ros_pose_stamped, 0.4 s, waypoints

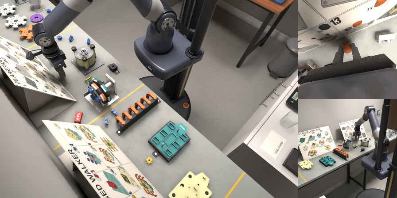R 569 -98 905, 0 -1 -100, 7 -100 1, 27. Base. Camera 627 627 1669, -35 -41 -84, -81 58 6
pose: {position: {x: 0.5688, y: -0.0978, z: 0.9048}, orientation: {x: 0.999, y: 0.034, z: -0.002, w: 0.003}}
gripper: {position: 0.0266}
base: {forward: 0.0000, left: 0.0000, turn_left: 0.000}

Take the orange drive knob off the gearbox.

pose: {position: {x: 0.5684, y: -0.0978, z: 0.8810}, orientation: {x: 0.999, y: 0.034, z: -0.001, w: 0.003}}
gripper: {position: 0.0001}
base: {forward: 0.0000, left: 0.0003, turn_left: 0.001}
